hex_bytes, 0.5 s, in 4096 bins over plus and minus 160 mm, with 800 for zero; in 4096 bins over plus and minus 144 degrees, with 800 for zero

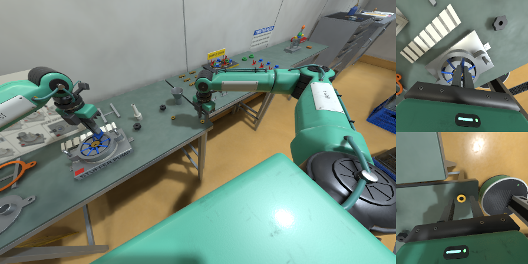R 27 489 503, 0 100 0, 67 0 -74, 38. L -412 405 345, 0 100 0, 99 0 -15, 5. Base. Camera 521, 0 77 64, 100 0 0

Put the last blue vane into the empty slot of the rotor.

800800800800800800A7B7FA8028378077FE7F9FFF800800800
